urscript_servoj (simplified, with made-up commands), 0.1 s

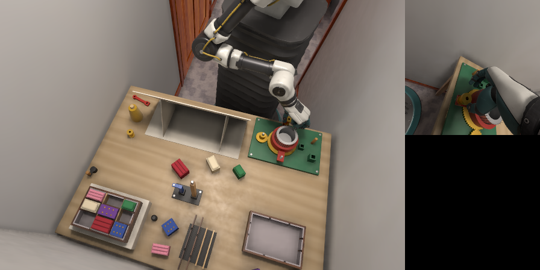R joints -37 18 131 10 -56 7, 258 -266 85, 0 0 -100, 99 11 0, 44, tips 5 17 124, 24 76 126, 7 77 125, -10 40 66, -22 40 59. Torso joints 448. Base. Camera 229 -874 953, -25 36 -90, 82 57 -1
servoj([-0.6406, 0.3079, 2.2923, 0.1735, -0.9842, 0.1155])
rq_move(137)
set_thumb([0.005, 0.017, 0.124])
set_index([0.024, 0.076, 0.126])
set_middle([0.007, 0.077, 0.125])
set_ring([-0.010, 0.040, 0.066])
set_little([-0.022, 0.040, 0.059])
set_torso([0.448])
set_base([0.000, 0.000, 0.0000])

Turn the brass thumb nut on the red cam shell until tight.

servoj([-0.6055, 0.2165, 2.2936, 0.1500, -1.0295, 0.0477])
rq_move(120)
set_thumb([0.015, 0.010, 0.125])
set_middle([0.007, 0.078, 0.126])
set_ring([-0.010, 0.041, 0.067])
set_little([-0.021, 0.039, 0.059])
